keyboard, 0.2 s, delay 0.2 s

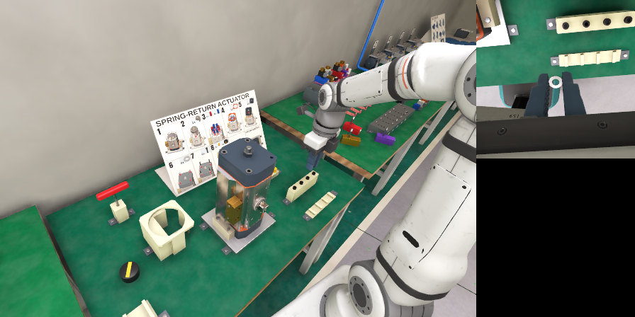R 266 500 582, 1 100 0, 73 -1 68, 15. Base. Camera 1451, 5 65 76, 100 -8 0

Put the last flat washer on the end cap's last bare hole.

> a30 r31 s15 x10
